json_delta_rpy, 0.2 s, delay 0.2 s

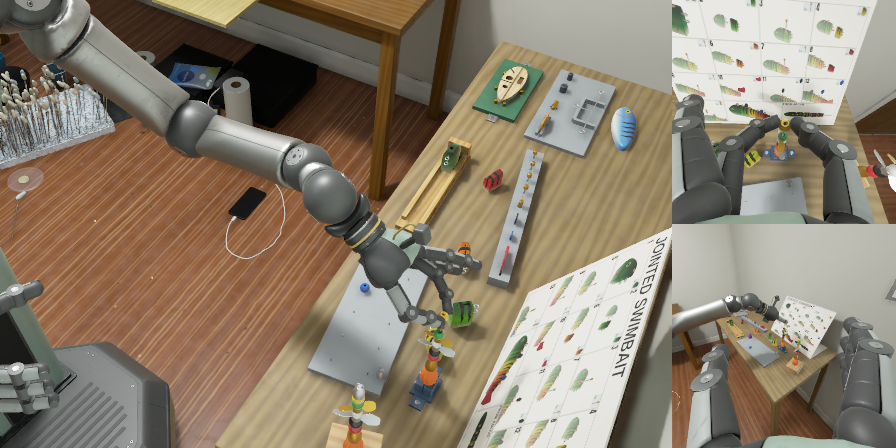R 478 -99 414, 55 83 -7, 83 -54 16, 126, tips 0 -75 145, 23 74 147, 0 74 147, -23 74 147. L 775 323 221, 83 4 -55, 5 -100 0, 10, tips 0 16 145, 23 -91 138, 0 -12 147, -23 -96 135. Base. Camera 971 -262 1075, -36 55 -75, 82 57 3

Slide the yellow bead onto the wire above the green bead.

{"left": {"position": {"x": 0.1, "y": -0.7, "z": -9.3}, "grip": 0.00}}
